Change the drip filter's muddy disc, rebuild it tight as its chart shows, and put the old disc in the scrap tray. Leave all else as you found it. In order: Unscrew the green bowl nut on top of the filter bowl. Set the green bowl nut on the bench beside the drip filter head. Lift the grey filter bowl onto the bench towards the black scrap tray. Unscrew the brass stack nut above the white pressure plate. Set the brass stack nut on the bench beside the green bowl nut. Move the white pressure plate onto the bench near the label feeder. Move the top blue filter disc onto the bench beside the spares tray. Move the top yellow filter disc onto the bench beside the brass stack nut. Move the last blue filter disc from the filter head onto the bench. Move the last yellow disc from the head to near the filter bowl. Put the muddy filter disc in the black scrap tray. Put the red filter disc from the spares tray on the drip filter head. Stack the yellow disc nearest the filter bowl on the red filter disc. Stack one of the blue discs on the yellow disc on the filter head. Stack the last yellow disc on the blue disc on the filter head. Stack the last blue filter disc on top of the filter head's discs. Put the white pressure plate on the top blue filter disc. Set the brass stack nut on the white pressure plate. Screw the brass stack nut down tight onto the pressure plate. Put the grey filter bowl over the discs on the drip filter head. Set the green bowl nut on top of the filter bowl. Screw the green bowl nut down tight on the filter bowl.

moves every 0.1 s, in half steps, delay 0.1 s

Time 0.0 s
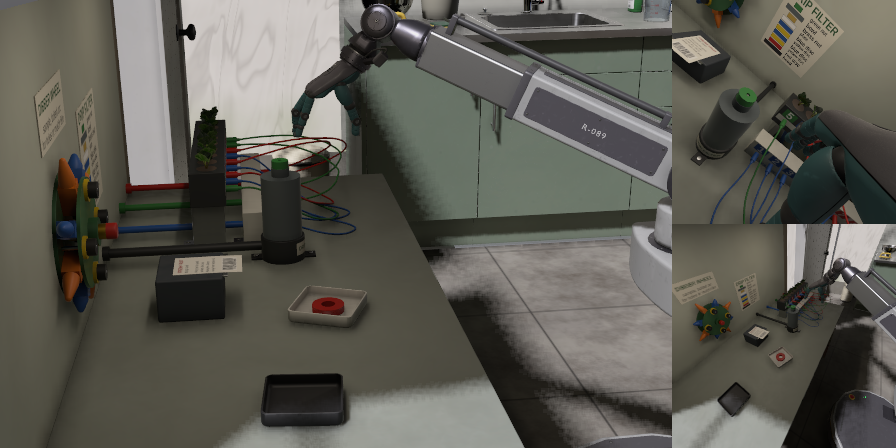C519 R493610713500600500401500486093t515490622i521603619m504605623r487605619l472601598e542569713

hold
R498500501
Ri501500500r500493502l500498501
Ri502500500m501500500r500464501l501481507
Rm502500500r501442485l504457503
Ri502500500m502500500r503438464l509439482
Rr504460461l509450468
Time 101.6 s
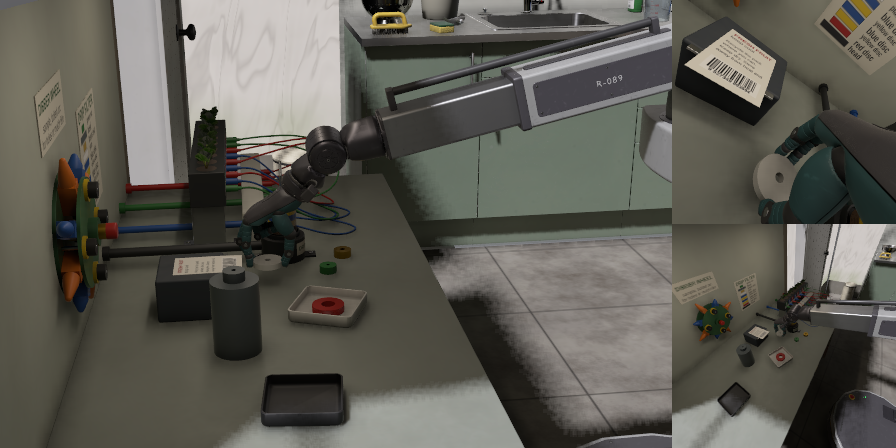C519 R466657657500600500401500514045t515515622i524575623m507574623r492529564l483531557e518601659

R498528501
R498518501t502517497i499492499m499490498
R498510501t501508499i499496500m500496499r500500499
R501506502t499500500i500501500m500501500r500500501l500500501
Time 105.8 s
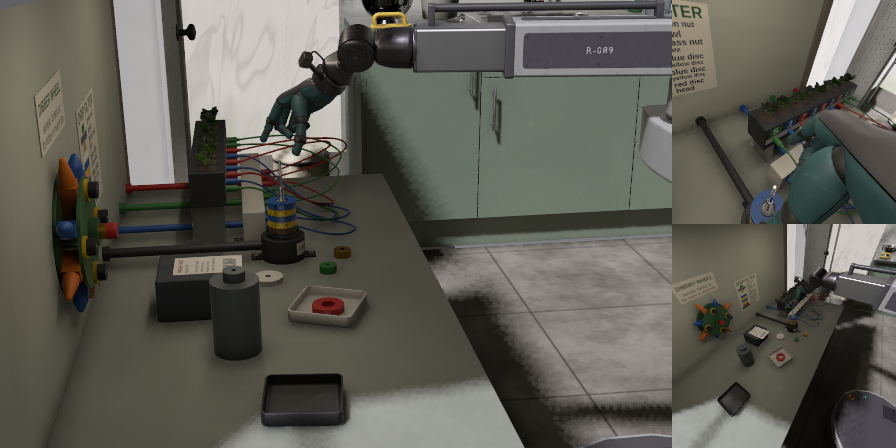C519 R472608687466590473441502581065t515491622i516603619m506540595r492531578l482532570e533565679

Rm501497493
R500506500t500504500i500497501m500498494
R500518500t500507500i500494502
R498534501t500510500i500491502
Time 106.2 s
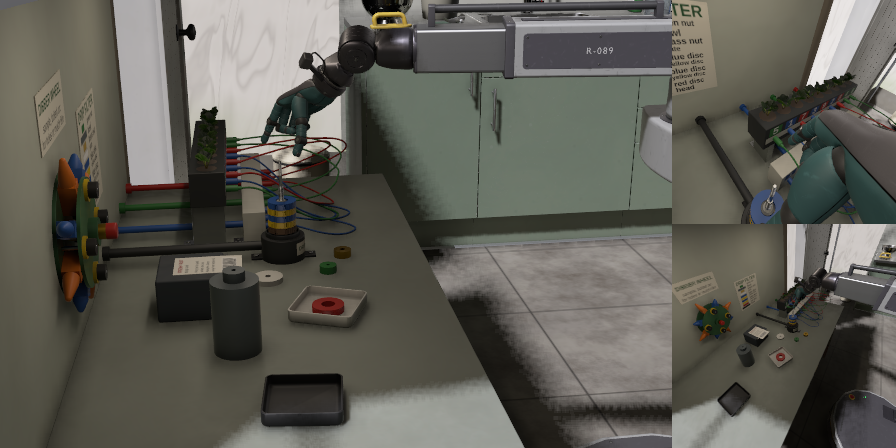C519 R472609687466590473441502581062t515492622i515602619m506537587r492531578l482532570e533565679

R498548501t500511500i500490502
R498556501t500510500i500491502
R498558501500502500500t500505500i500496501
R501558502t500503500i500496501
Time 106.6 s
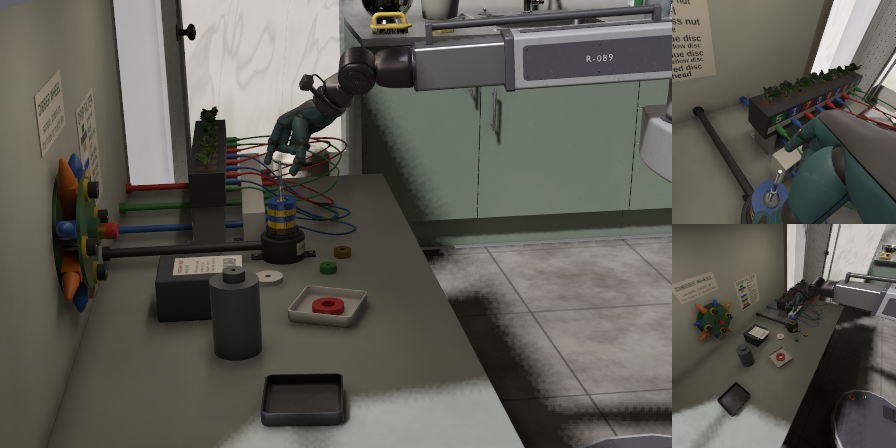C519 R472620687466590473441502581044t515504622i516591622m506536587r492531578l482532570e533573679

R500556500t500499500i500496501
R498552501t500505500i500490501m500499498r500500498l501500499
R498542501t499500500i500501500m501500500r499500500l500500501
R500530500t500503500i499500500m500500501
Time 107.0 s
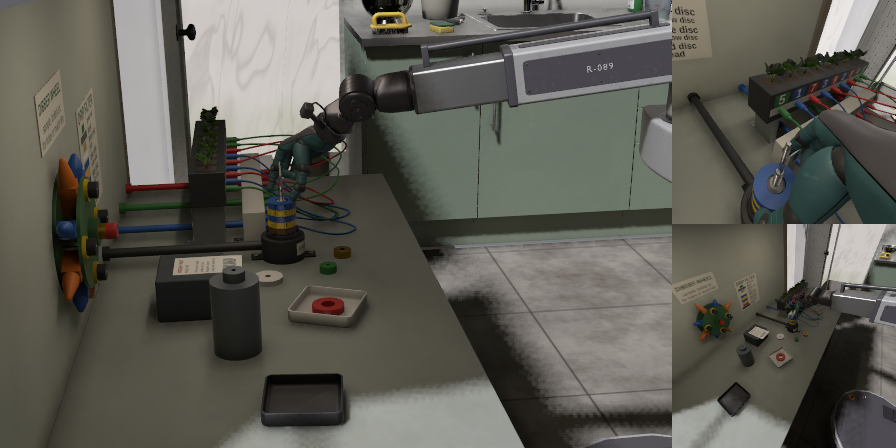C519 R472632687466590473442502581038t515507622i516584623m506536586r492531577l482532570e533583679

R500522500t500505500i499499500m500500501
R500516500t500509500i499493500
Rt500510500i500490500l501501500
Rt500509500i500495500
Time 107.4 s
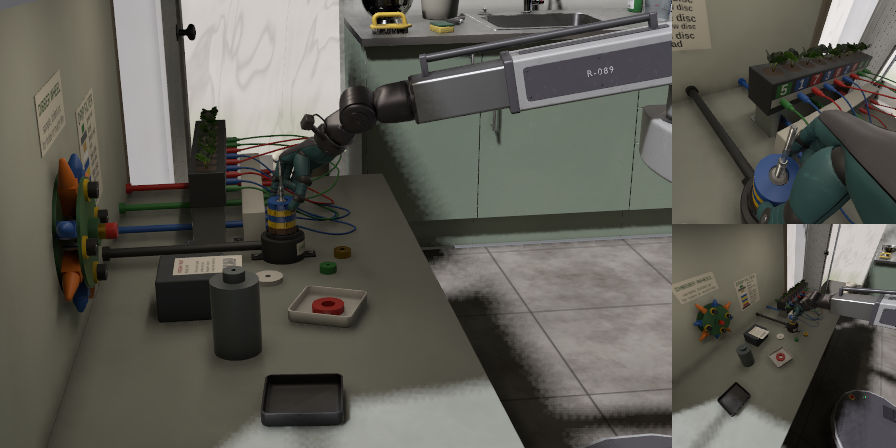C519 R472636687466590473442502581031t515513622i515581623m506536587r491531578l481532571e533588679

Rt500499500
Rt501503499i501491500m500500498r500500497l501500499
R498500501t501510498i502482499m500498496r501499496l501499496
Rt501515497i502480498m500498496r501499496l502499496
R498494501t501517497i502479497m500498496r500499496l502499496
